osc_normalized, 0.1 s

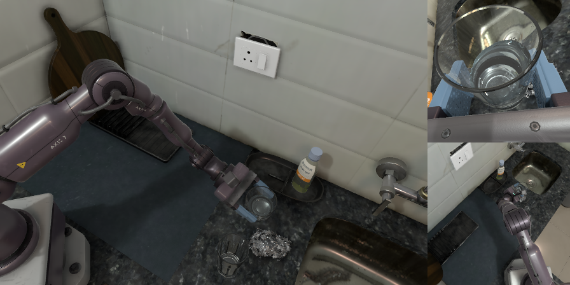R 534 -24 139, 61 -73 -30, -79 -53 -31, 63. Camera 299 -318 749, 22 63 -75, 96 -27 6

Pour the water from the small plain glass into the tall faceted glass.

[-0.017, -0.025, -0.013, 0.011, -0.027, 0.000, -0.26]
